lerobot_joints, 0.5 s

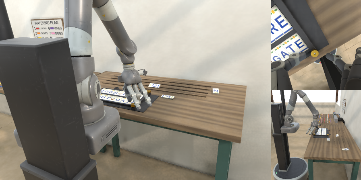R joints -23 13 -21 134 -13 45 117, 413 -3 909, -7 -10 -99, -57 -82 12, 62, tips 0 -43 166, 30 125 157, 0 43 172, -30 125 157. Torso joints 731. Base. Camera -440 -504 1382, 80 46 -38, 47 -88 -6
{"j1.pos": -22.9, "j2.pos": 12.6, "j3.pos": -20.5, "j4.pos": 133.8, "j5.pos": -13.2, "j6.pos": 44.9, "j7.pos": 116.9, "grip.pos": 41, "thumb_x.pos": 0.0, "thumb_y.pos": -42.8, "thumb_z.pos": 165.7, "index_x.pos": 30.3, "index_y.pos": 124.6, "index_z.pos": 157.0, "middle_x.pos": 0.0, "middle_y.pos": 42.7, "middle_z.pos": 172.2, "ring_x.pos": -30.3, "ring_y.pos": 124.5, "ring_z.pos": 157.0, "t1.pos": 731.5, "forward.pos": 0.0, "left.pos": 0.0, "turn_left.pos": 0.0}

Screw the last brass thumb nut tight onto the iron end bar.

{"j1.pos": -15.5, "j2.pos": 7.2, "j3.pos": -21.4, "j4.pos": 130.4, "j5.pos": -16.4, "j6.pos": 50.6, "j7.pos": 85.7, "grip.pos": 42, "thumb_x.pos": 0.0, "thumb_y.pos": -45.0, "thumb_z.pos": 170.1, "index_x.pos": 30.3, "index_y.pos": 124.9, "index_z.pos": 156.7, "middle_x.pos": 0.0, "middle_y.pos": 42.0, "middle_z.pos": 172.2, "ring_x.pos": -30.3, "ring_y.pos": 124.6, "ring_z.pos": 156.9, "t1.pos": 731.6, "forward.pos": -0.1, "left.pos": 0.0, "turn_left.pos": 0.0}
